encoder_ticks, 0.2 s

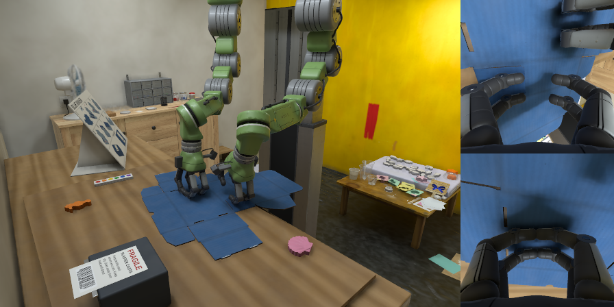R joints -31 -5 53 45 31 -107 -17, 476 28 8, 9 0 -100, 14 99 1, 0, tips 18 -7 124, 18 5 124, -18 6 128, -18 -6 128. L joints 8 -29 73 46 71 -127 112, 405 136 35, -15 -44 -89, -28 -84 46, 38, tips 18 28 130, 18 -27 131, -18 -26 132, -18 27 130. Torso joints 811. Base. Camera 978 688 442, -68 -65 -34, -69 72 -2
1695,1990,2647,2555,2402,835,1852,0,18,-7,124,18,5,124,-18,6,128,-18,-6,128,2135,1722,2873,2572,2851,598,3323,38,18,28,130,18,-27,131,-18,-26,132,-18,27,130,811,0,0,2048

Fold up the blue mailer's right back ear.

1692,1991,2624,2552,2384,863,1844,0,18,-8,128,18,5,127,-18,3,127,-18,-2,127,2137,1718,2886,2577,2839,589,3329,39,18,28,130,18,-27,131,-18,-29,132,-18,27,131,810,0,0,2048
